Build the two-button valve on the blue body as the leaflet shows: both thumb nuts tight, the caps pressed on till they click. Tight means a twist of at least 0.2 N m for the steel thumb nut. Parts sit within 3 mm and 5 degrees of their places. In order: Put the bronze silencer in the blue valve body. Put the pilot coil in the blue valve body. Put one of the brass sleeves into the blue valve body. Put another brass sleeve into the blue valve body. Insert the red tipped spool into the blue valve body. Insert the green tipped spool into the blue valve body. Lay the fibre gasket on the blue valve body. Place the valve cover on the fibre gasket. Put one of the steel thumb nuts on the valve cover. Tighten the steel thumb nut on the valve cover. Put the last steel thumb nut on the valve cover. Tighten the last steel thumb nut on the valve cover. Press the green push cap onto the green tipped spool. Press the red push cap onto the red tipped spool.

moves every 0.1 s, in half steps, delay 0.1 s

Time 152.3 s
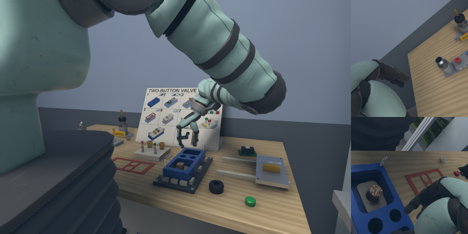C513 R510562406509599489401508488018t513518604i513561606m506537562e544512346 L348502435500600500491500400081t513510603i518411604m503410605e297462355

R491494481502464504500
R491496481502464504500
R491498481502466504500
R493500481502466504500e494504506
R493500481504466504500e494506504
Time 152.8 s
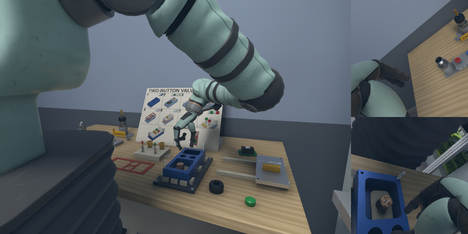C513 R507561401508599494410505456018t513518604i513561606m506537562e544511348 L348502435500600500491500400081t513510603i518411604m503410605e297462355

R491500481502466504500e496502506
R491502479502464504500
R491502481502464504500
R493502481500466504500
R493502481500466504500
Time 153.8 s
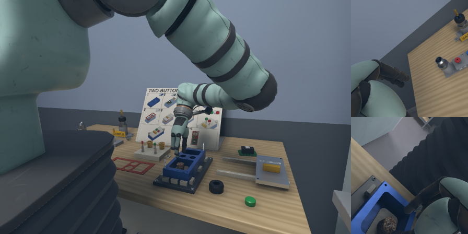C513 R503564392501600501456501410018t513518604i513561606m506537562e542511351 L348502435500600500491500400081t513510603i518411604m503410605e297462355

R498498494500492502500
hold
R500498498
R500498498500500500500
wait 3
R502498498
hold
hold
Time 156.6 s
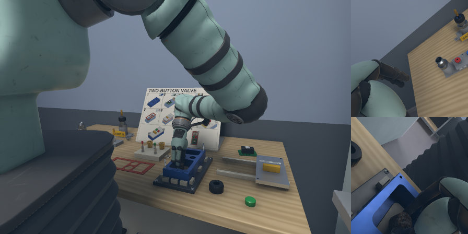C513 R502573391500600500464500407010t513523604i513554605m506537561e537518349 L348502435500600500491500400081t513510603i518411604m503410605e297462355

R500486498t501517495i502484495m500500497
R500474498i503484495
R502464498m500500497
R502456498
R502448500500504500500
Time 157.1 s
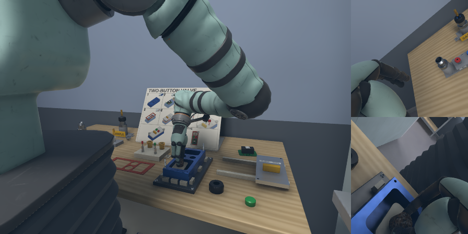C513 R502568391500600500464500407010t512523604i513554605m506537557e540515350 L348502435500600500491500400081t513510603i518411604m503410605e297462355

R502448502500510500500t502516495m500500498
R506466506498520498500
R507486513498528496500e502498498
R509496515500532496500m500501498e498508494
R509498513500532496500
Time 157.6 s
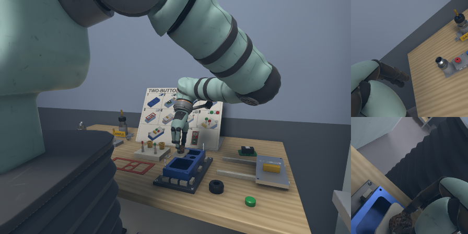C513 R503559393502600500451501413009t512524604i514554605m506537554e544509351 L348502435500600500491500400081t513510603i518411604m503410605e297462355

R507496513500532496500
R507496513500532496500
R507498513498532496500
R509498515498532496500
R509498515500532496500
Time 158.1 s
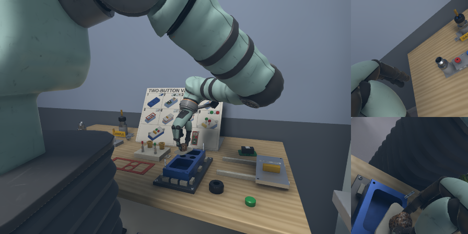C513 R505559397506600498426503432010t512524604i514554605m506538552e545509350 L348502435500600500491500400081t513510603i518411604m503410605e297462355

R507498513500532496500
R507496513498532496500
R507498515498532496500e496506496
R507498515498532498500t503516495e496508494
R509496515498532498500e500504494
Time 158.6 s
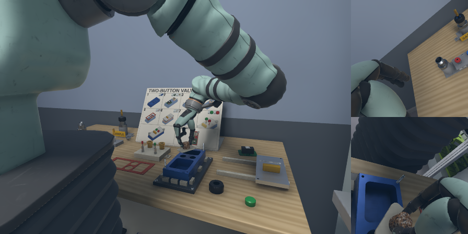C513 R507559402509599494409506458010t512524604i514554605m506538552e545510348 L348502435500600500491500400081t513510603i518411604m503410605e297462355

R509496515498532496500
R507498513498532496500
R507498513498532498500
R509496515496532498500
R509496515496532498500
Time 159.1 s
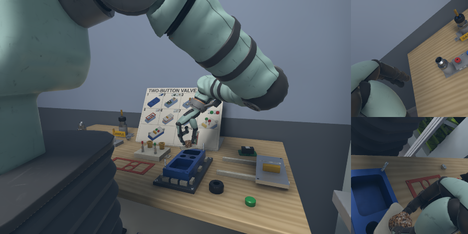C513 R510559406509599488401508488010t513524604i514554606m506538552e545510347 L348502435500600500491500400081t513510603i518411604m503410605e297462355

R507498515496532498500
R507498515496532498500
R509498515498532498500
R509496513498532498500
R507498511496530498500
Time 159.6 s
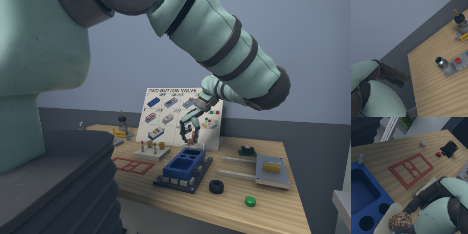C513 R512559411506598482402510519010t513524604i514554606m506538552e546510346 L348502435500600500491500400081t513510603i518411604m503410605e297462355

R505506508498522500500
R504512506500514500500
R502518502500508500500
R500520498500504500500
R500512498
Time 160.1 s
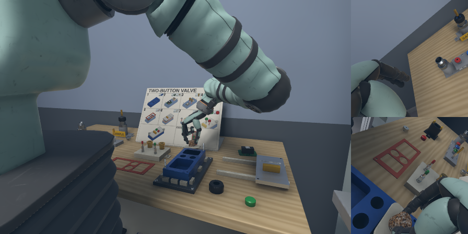C513 R513562413503598479408511537010t513524604i514554606m506538552e545511345 L348502435500600500491500400081t513510603i518411604m503410605e297462355

hold
R500498498
Re494506502
hold
hold
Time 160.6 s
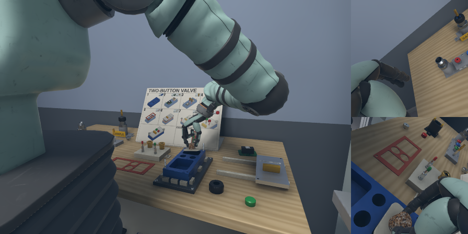C513 R513564413503598479408511537010t513524604i514554606m506538552e544513345 L348502435500600500491500400081t513510603i518411604m503410605e297462355

R500498500500500498500
R498498500500502496500
R498498500498504496500
R498498500498502496500
R500502500
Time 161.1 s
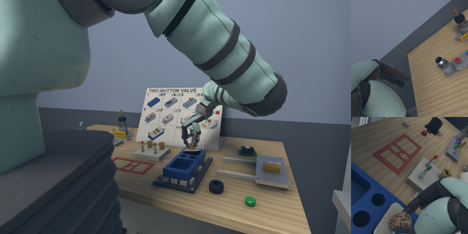C513 R513564413505597478409514539010t513524604i514554606m506538552e544513345 L348502435500600500491500400081t513510603i518411604m503410605e297462355

R500506498
R498504500
R498502504502500500500
R500504502506500500500
R500508496510500501500
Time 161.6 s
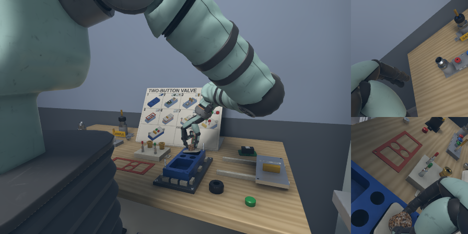C513 R513566414506597478409514539010t513524604i514554606m506538552e543514346 L348502435500600500491500400081t513510603i518411604m503410605e297462355

R501512490518500503500
R503516488522500504500
R503518488522502504500
R503520490520500503500
R502516494512500501500
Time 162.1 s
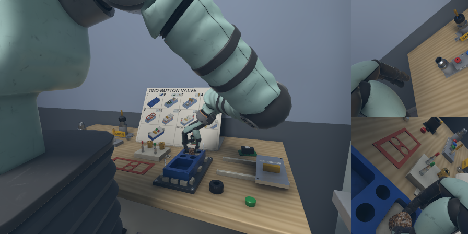C513 R513570413503600494409506541010t514524604i514554606m506538552e542518337 L348502435500600500491500400081t513510603i518411604m503410605e297462355

R500510496504500500500
R500504498
hold
hold
hold
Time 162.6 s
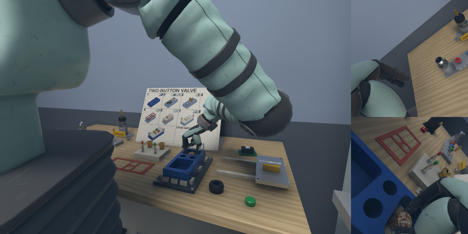C513 R513573413503600499409503541010t513524604i514554606m506538552e541521334 L348502435500600500491500400081t513510603i518411604m503410605e297462355

Rt502512497i501488496
Rt501504499i500496499
Rt500499500i500501500
Rt500499500
Rt500498500i501502500
R500498498t500498500i500502500
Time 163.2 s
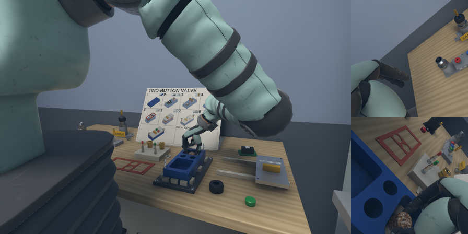C513 R513573413503600499409503541013t513522604i513556606m506538552e541521334 L348502435500600500491500400081t513510603i518411604m503410605e297462355

Rt500496500i500505500m500500502
Rm500499505
Rt499498500i499504500
Ri499504500m500500505
R500494498i499505500m499500505
R500480498t500497500
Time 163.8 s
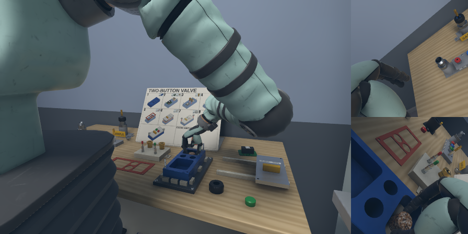C513 R513573412503600499409503541015t513520604i513558605m506537558e541521334 L348502435500600500491500400081t513510603i518411604m503410605e297462355

R500464500t500497500i499505500m500500502
R500450500500502500500t500499500i500501500m500500501
R502440500500506500500i500499500
R518432503498516502500i500498500
R533434508496526504500e524472498
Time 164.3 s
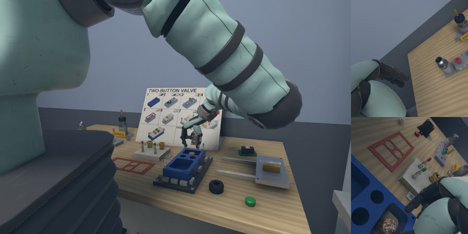C513 R513563413503600499410503543020t513517604i513562605m505537562e545516334 L348502435500600500491500400081t513510603i518411604m503410605e297462355

R545458515496532506500m500500501
R555484520496534506500
R559496520496534504500
R557498520496536504500
R559498518498536504500
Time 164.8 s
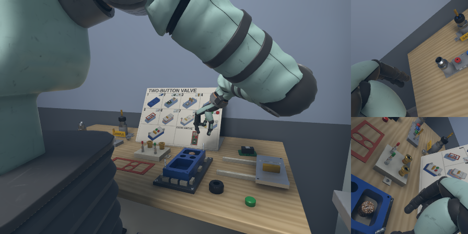C513 R526554417498600495426502567019t513517604i513561605m505537562e549511334 L348502435500600500491500400081t513510603i518411604m503410605e297463355

R559498518498536504500
R557498518498536504500
R557498518498536504500
R557498518498536506500
R557498520500534506500
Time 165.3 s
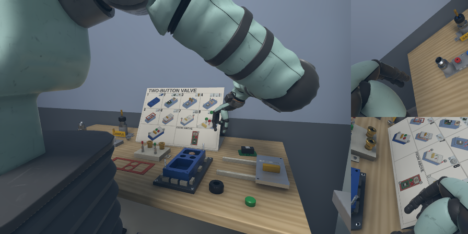C513 R542554423491599493454502589019t513517604i513561605m505537562e550509335 L348502435500600500491500400081t513510603i518411604m503410605e297462355

R557498520500534504500
R557496518500536504500
R557496518500536504500
R557498518502536504500
R557498518502536504500
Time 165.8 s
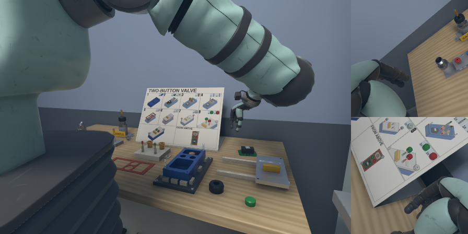C513 R558554429483598496486501599019t513517604i513561605m505537562e551507338 L348502435500600500491500400081t513510603i518411604m503410605e297462355

R555502518502534504500
R547518515502530504500
R537536513502526502500
R522548508500516500500
R506554500
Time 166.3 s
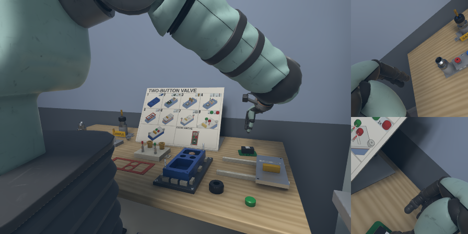C513 R572558435477597504516500599019t513517604i513561605m505537562e549507344 L348502435500600500491500400081t513510603i518411604m503410605e297462355

R498544498
R498528498
R498512498
hold
hold
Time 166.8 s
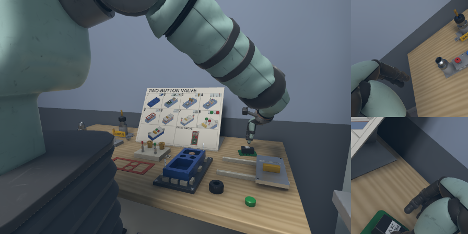C513 R573569435478597504518501598019t513517604i513561605m505537562e545510348 L348502435500600500491500400081t513510603i518411604m503410605e297462355

hold
hold
hold
R500496500
hold
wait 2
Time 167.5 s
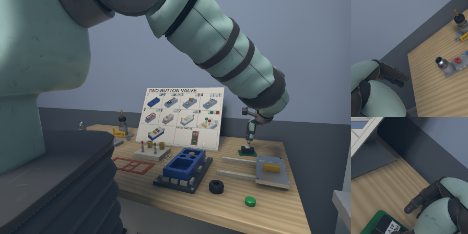C513 R573569435478597504518500598019t513517604i513561605m505537562e545510349 L348502435500600500491500400081t513510603i518411604m503410605e297462355

R498510498502500500500t500499500i500502500
R498524498
R498528498
R500526498t500499500
R498522498
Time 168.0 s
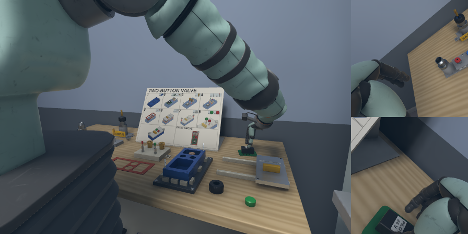C513 R572574435478597504518500598021t513517604i513563605m505537563e543511351 L348502435500600500491500400081t513510603i518411604m503410605e297462355

R498516498
hold
hold
hold
Rt500505500i500495500
R500498498
